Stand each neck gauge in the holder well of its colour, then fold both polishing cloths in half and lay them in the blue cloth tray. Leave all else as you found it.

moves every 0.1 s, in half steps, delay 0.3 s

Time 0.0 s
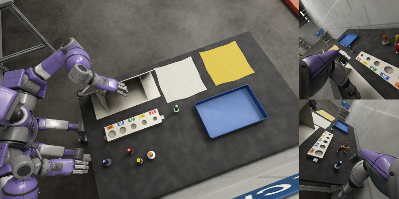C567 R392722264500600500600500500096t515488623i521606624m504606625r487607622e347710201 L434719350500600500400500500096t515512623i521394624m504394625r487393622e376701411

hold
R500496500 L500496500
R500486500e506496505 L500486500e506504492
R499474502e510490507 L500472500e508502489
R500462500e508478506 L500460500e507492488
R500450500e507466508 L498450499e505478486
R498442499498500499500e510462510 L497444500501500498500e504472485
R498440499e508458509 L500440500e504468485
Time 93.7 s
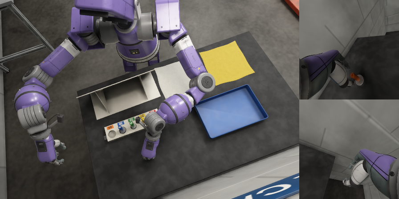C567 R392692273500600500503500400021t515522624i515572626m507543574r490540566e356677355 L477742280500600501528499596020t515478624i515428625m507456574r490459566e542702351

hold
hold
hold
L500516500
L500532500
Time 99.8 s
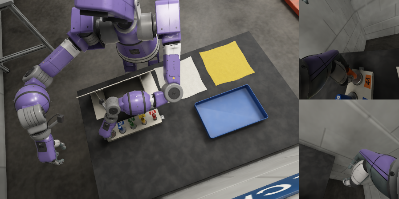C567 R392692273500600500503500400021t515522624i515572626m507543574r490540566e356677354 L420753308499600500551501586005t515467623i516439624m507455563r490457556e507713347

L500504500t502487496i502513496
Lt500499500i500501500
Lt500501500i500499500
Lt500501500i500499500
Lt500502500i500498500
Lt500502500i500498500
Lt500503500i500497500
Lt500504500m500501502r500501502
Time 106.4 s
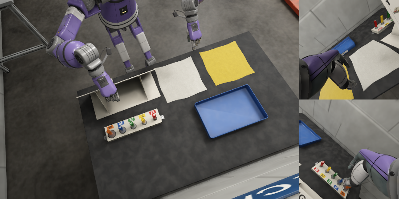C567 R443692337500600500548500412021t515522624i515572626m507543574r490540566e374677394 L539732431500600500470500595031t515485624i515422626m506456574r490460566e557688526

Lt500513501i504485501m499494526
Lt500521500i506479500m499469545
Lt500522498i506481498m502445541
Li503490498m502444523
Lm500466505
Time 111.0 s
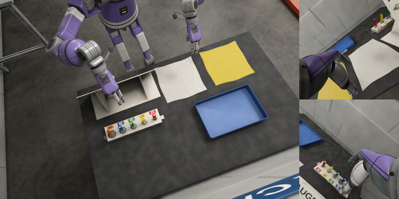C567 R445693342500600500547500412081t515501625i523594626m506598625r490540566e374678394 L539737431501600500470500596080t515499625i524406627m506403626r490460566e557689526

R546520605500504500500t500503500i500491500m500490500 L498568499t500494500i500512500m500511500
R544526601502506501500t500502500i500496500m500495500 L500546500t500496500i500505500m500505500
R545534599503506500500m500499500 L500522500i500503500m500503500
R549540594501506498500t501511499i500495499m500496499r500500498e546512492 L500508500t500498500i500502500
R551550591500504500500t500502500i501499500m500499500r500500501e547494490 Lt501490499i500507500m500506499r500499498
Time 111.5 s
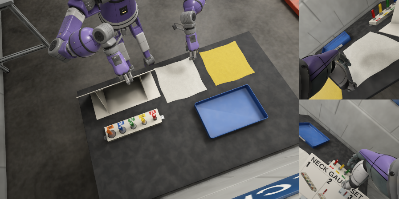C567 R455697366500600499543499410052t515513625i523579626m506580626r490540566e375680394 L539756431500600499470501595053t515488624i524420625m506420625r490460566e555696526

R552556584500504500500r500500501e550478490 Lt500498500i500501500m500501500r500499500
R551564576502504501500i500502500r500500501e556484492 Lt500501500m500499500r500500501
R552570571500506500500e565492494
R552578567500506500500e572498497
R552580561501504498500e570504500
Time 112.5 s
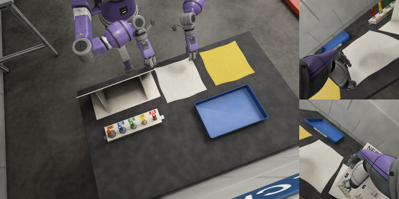C567 R481730406500600499534499406048t515515625i523578625m506578625r490540566e405680391 L538758431500600499470501595047t515484624i524422625m506422625r490460567e555697526

R514592518500504500500e534536518
R504576508501504498500e513538512
R500550503
R500526500
hold
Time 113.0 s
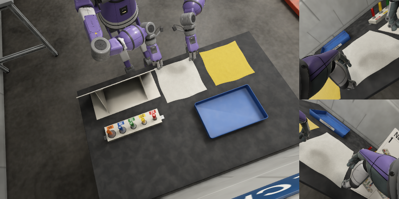C567 R489753415499600498530499405048t515515625i523578625m506578625r490540566e422686396 L539758431500600499470501595048t515484624i524422625m506422625r490460567e555697526

hold
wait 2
R501512498 L501512498
R501526498 L501526498
R500540500 L500540500
R501542498 L500544500
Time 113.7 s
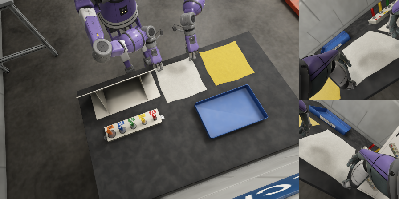C567 R489758415500600499530499405048t515515625i523578625m506578625r490540566e422690397 L539758431500600499470501595048t515484624i524422625m506422625r490460567e555697526

R501540498 L500540497
R500532497 L501534498
R500518500 L500518500
hold
L500500500
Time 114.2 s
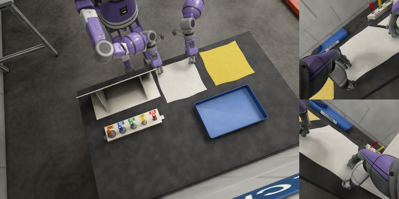C567 R489767415500600499530499405048t515515625i523578625m506578625r490540566e423695399 L539767430500600499470501595048t515484624i524422625m506422625r490460567e553701525

Rm501500500
Rt500500499
hold
R500502500 L500502500
R500504500m500499500 Lm501500500
L500506500
R500506500500500500500t500500501
Lm500500501
hold
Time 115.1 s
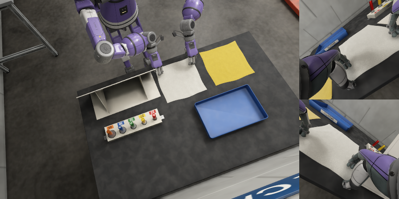C567 R489769415500600498530498405048t515516624i523578625m506579625r490540566e423696399 L539769430500600499470501595048t515485624i524422625m507422625r490460567e553703525

hold
R499506502t500502500i500499500 L499506502t500498500i500501500m500501500
R499506504t501508499i500496500m500496499r500500499 L498506506500500500500t500491499i500504499m500504499r500500498
R497506508t501514498i500493500m500493499r500500497 L497508508t501486498i500506499m500506498r500500497
R498506509t502520496i499491499m500489498 L498506509t502480497i499509499m500510498r500500497
R498504506t501516497r500500497 L500506507t502484498r500500497
R498504509t501513497i499489498m500491498r500500497 L499504504t502484497i499507499m500507499r500500497
R496506509t500509498i500489498m500493499 L498504509t500492498i500508499m500506499r500500497
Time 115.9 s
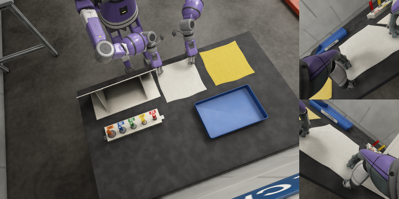C567 R489769416500600499530499405041t515520624i523575625m506576625r490540565e423696399 L538769431500600499470501595040t515481624i524426624m506425624r490460565e553702525

R496506512i500489498m500494499r500500497 L496506512t500492498i500509499m500506499r500500497
R496506512t500505499i499490499m500495500 L496506512t500494499i500508499m500505500r500499497
R496506512t500504499i499490498r500501497 L497506510t500494499i499508499m500504500r500499497
R496506512t500504499i499490498m500496499 L499506512t498511504i500495501m500498503r500500507
R495506514t500504499i499490498m500496499r500501498 L498506513t499508504i500499501m500497502r500501507
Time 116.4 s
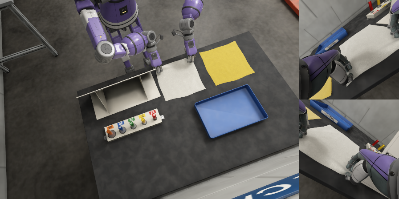C567 R489769417501600498529498404011t516540620i523568625m506564623r490540561e424697400 L538769432501600498470502595012t517462620i523433624m506436622r490460561e553702527

R495506514i499491498r500501498 L498508513t499509504i501498501m500498502r500501507
R496506512t501504499i499493498m499496499 L499508512t500502501i500501500r500500502
R497508510t501505499i499493499r500501499 L498508513t500494498i499507499m500505499r500500499
R496506512m500496499r500501500 L496510515t501486495i499511497m499509496r500500497
Rt500505498i500492498r500501500 Lt501486495i499512497m499510496
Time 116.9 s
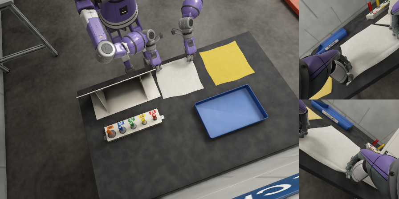C567 R488769419501600498529498404000t516545619i523561624m506559622r490542557e424697400 L537769434501600497470503595014t516463623i524431626m506437625r490460565e553701528

R496508509t500506498i499491497m500496499 L498508509r500500497
Ri499491497m500495499 Li499509498r500500497
R501500498500500500500 L500500500500500500500t498511505i500496501m501498503r500500503
R501500498t500507498 Lt498511505m501499503
Lt498507505m501500503r500500504
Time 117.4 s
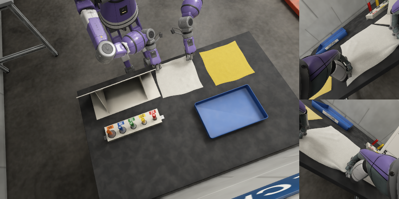C567 R487769420501600498529497404000t517545620i523561625m506557622r490543556e424698400 L537769436500600497470503595000t517451619i524435624m506445622r490460563e553701529

Rt500508497i499491498m499495498 Lt499501502m500503501
Lt500499501m500504500
Rt501511495i499489496m499493497 Lt500496500m500505500
Rt501514494i498488496m500493497 Lm500505500
R500506500m500493497 L503506500m500505500
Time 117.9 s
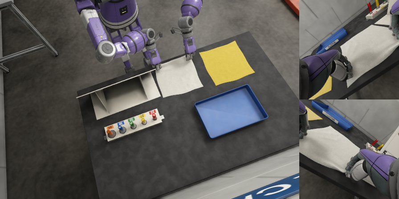C567 R488769420501600497529497404000t517545621i523559625m506556623r490543556e424697400 L537769436500600497470503595004t515458624i524433625m507445625r490460566e553700529

Lt500496499m500502499
Rt501515493i498487495m500493497 Lt501489496i499505499m499506497r500500499
Lt502479491i499510498m498509494r500500497
Lt502474488i499512497m498512493
Lt501479489r500500497
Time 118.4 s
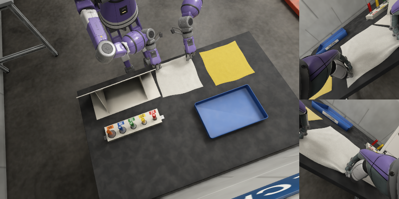C567 R488769420501600497529497404000t517545621i524559625m506554623r490543556e424697400 L537769436500600497470503595001t516457625i524432625m507450626r490460566e553700529

R499506502 Lt500485492r500500497
Lt500485492m499504498
Lr500500497
L500502497m499504498r500499497
L502502491
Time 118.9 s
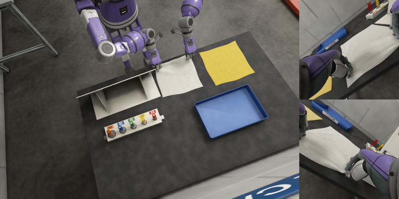C567 R488769420501600497529497404000t518545621i524558625m506553623r490543556e424697400 L537769436500600497470503595000t518446621i524438624m506458621r490460562e553701529

L506504482r500499498
L508502476m500504498r500499498
L508502473
L508502473r500499499
L507502478t502486493r500498499
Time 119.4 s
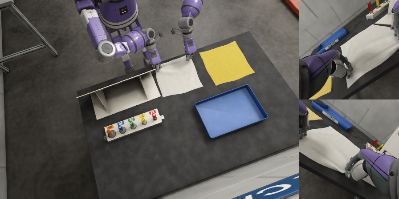C567 R488769420501600497529497404000t518545621i524558625m506553623r490543556e424697400 L537769435500600497470503595000t517446621i524439624m505458621r490459558e553701528

L505502486
hold
hold
L500498500
L500486500t502487493
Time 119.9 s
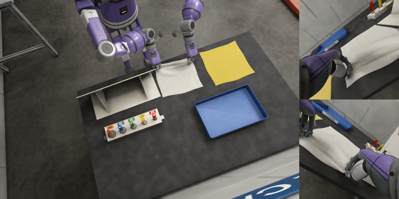C567 R488769420501600497529497404000t518545621i525558625m506553623r490543556e424697400 L539769429500600497470502595000t516444620i524439624m505461620r490457555e552704524

L502470501t502488494m500500499
L501460506t501501499i499502499m501492503r500501503
L497462510t500525505i500491501m500477506r500501505
L497476508t500538505i501484501m500466506r500503508
Lt498541505i500485501m501471504r500501506
L500500500t499525500m501479500r500501505
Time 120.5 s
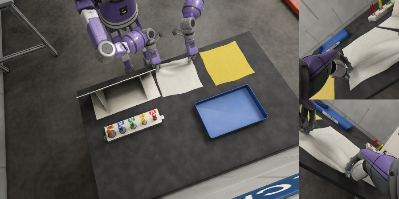C567 R488769420501600497529497404000t518545621i525558625m506553623r490543556e424697400 L539764430501600497470503595000t516443620i524437625m505459620r490457556e553701525

Lr500501503
hold
Lt500501500
L502504501t500497501i500503500m500503501
L500514507498500499500t500494500i500502500m500501500
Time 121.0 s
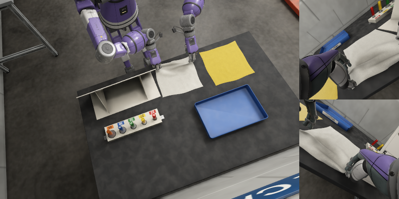C567 R488769420501600497529497404000t518545621i525558625m506553623r490543556e424697400 L538761431500600497470503595050t515485624i524420626m506421625r490459565e554699526

L496528515t500487499i500505499m500505499r500500498
L496538515t500499500i500501500m500502500r500499500
L498536509i500501500r500500501
L500524503r500500501
hold
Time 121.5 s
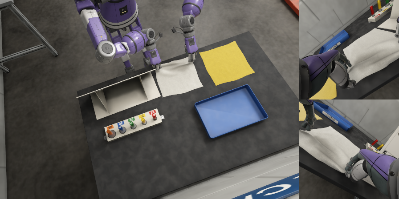C567 R488769420501600497529497404000t518545621i525558625m506553623r490543556e424697400 L538764432501600497470503595043t515480624i524423625m506422625r490460566e553700527

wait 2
Lt499501500
L500504500
L500506500
L500508500
hold
Lt500501500
hold
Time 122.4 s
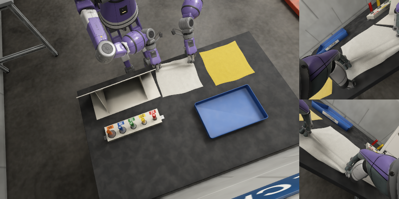C567 R488769420501600497529497404000t518545621i525558625m506553623r490543556e424697400 L538769433501600497470503595044t515482624i524424625m506423626r490460566e552702528

hold
Lt500499500i500501500m500502499
L501508506t501492500i500504500m500505499r500500499
L500508507t501486498i499507499m500507498r500500497
L500508507t502481496i499509498m500509498
L500506507498500499500t501484497r500500497
L499506504t501483496i500506499m500506499r500500497
L498502506t500494499r500500497
L497502508t500494499i500507500m500505500r500500497
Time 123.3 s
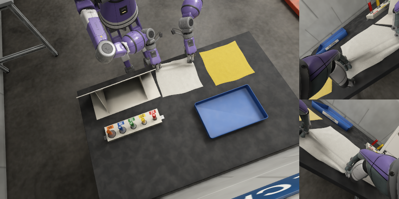C567 R487769420501600497529497404000t518545621i525558625m506553623r490543556e424697400 L537769435501600497470503595033t515478624i523429625m506429624r490460564e553701529

L498504509t500495499i500507499m500505499r500499497
L498506509t501494499i499508499m500505500
L498508509t501494498i499508498m500505499r500499498
L497508510t500495499i499508498r500499498
L497510510t500496499i499509498m500503499
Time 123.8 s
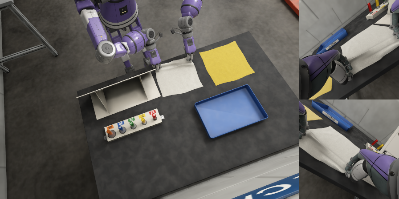C567 R488769420501600497529497404000t518545621i525558625m506553623r490543556e424697400 L537769436501600496470504595006t516459620i523436624m506439623r490459559e552701530

L496510512m500503500r500499499
L498510513t500498500i499509498
R500500500500500500500 L500500500500500500500t498513506i501496501m501496504r500502510
Lt499510504i501499500m500496502
Lt500500501i500503499m500501500r500501505
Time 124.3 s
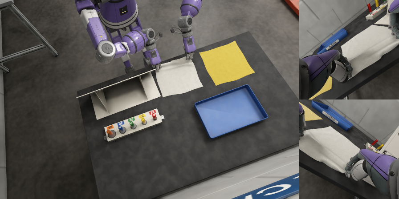C567 R488769420501600497529497404000t518545621i525558625m506553623r490543556e424697400 L537770437502600495470505595000t517452619i523439624m506444622r490458556e552700531

Rt500516493 Lt501487495i499508498m500506497r500500497
Lt501486495i499508498m500507497r500500497
Lt501491497r500500497
Ri497486495m499493497 Lt499511504i501495502m500496503r500500499
Lt499507504i501500502m500500503r500500505
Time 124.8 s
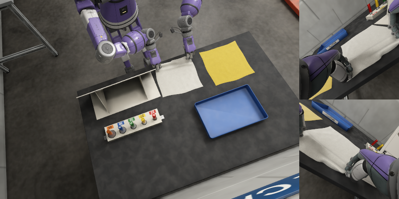C567 R488769420501600497529497404000t518545621i525558625m506553623r490543556e424697400 L537769437502600495470505595000t516455621i523442624m506445623r490460563e552700532

Lt499504503m500501502
L500504500i500504501m500504501
Rt500516492 L502508501t499498501i500505500m500505500
Lt499497501i500506500m500505500
Lt499496500i500507499m500506500
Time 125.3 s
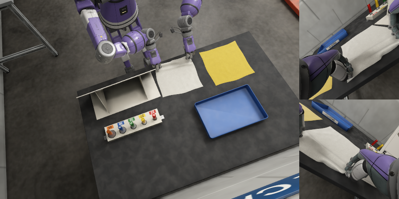C567 R488769420501600497529497404000t518546622i525558625m505552623r490543556e424697400 L537769437502600495470505595000t516457624i524442626m506446625r490460565e552700531

Lt499496499i500507498
Lt500492497i498507498m499505498r500500499
L500508503t501481493i497510497m499509495r500500497
Lt502472488i495513494m498513492
Lt502471487i495514494m498513492r500500497
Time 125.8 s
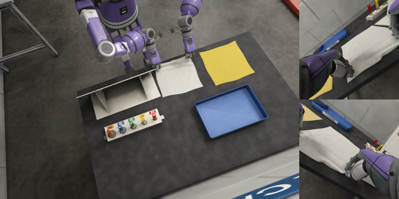C567 R487769420502600497529497404000t518546621i525558625m505551622r490543556e424697400 L537769437502600494470506595000t516457626i525449626m507451626r490460566e552700531

Lm498512493r500500497
Lr500500497
Lr500500497
L501500498i496515494r500500497
L501496498
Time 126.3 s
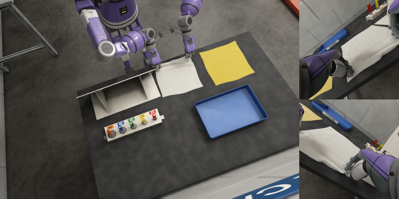C567 R488769420501600497529497404000t518546621i525558625m505551622r490543556e424697400 L537769437502600495470505595000t516454625i524449626m506455624r490460562e552700531

L501490498r500499498
L504480491502500501500t503479491i499512495m500505496
L508472479504500501500t501503499i502494500m501485501r500500503
L510472470504500501500t500528501i503475501m501470502r500501506
L508480473504500501500t499536500i503470499m501467502
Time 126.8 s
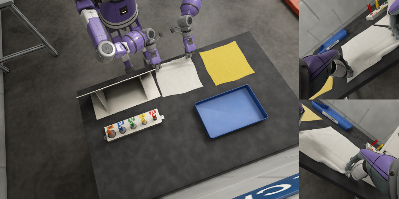C567 R488769420501600497529497404000t518546621i525558625m505551622r490543556e424697400 L537769437502600495470505595000t515455625i521449626m505455624r490460558e553700531

L505488484t499532500i500477499m500477501r500500505
L503494492502500501500i499487498m499486499
Lm499493499
Li500497500
hold
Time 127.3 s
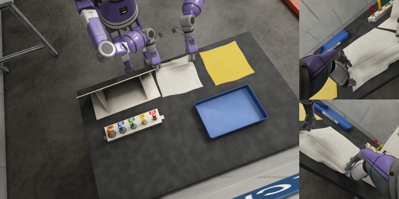C567 R488769420501600497529497404000t518546621i525558625m505551622r490543556e424697400 L539762432501600498470502595050t515485625i525420626m507422626r490460564e553700527

hold
L500502500t500499500
L498506499t500495500i500505500m500505500
L500510497
L498516496t500496500i500505500m500505500
L498520496i500501500m500501500
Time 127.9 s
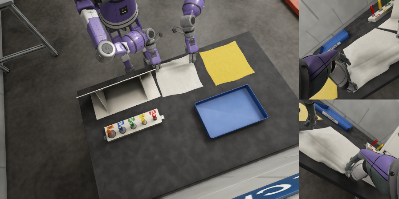C567 R488769420501600497529497404000t518546621i525558625m505551622r490543556e424697400 L539762431500600499470501595062t515491625i524414625m506415625r490459566e553700526

L500522497t500490499i500505500m500505499r500500499
L500520497t500499500i500501500m500501500r500500501
L498518499t501491499i500506499m500506499r500500499
L500514500t500503500i500499500m500499501r500500501
Li500499500
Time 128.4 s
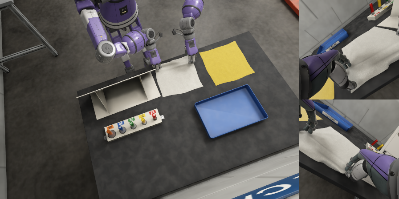C567 R488769420501600497529497404000t518546621i525558625m505551622r490543556e424697400 L538766431500600499470501595049t515485624i524420626m506421625r490459566e553702525

hold
Lt499505500
hold
L500502500t500504501
L500504500t500503501
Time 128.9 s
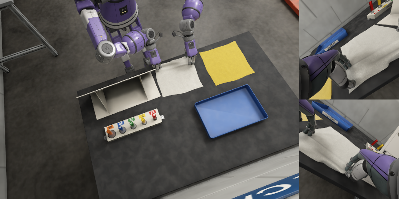C567 R488769420501600497529497404000t518546621i525558625m505551622r490543556e424697400 L538769430500600499470501595045t515482624i524422625m506423625r490460566e552704525

L500506500m501498500
L500508500
Lt500503500
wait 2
L500508503503500500500m500499500
L500510503504500501500
L500508500504500501500m499500500
hold
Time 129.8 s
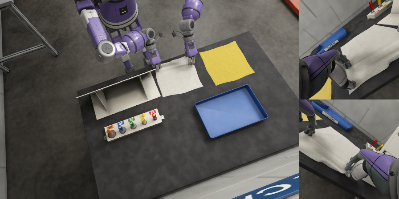C567 R488769420502600497529497404000t518546621i525558625m505551622r490543556e424697400 L538769430500600499470501595048t515485624i524422625m507421625r490459566e552704525

L500510503
L500510503502500501500t501501500
hold
Lt501500500
hold
L499510504t500499500
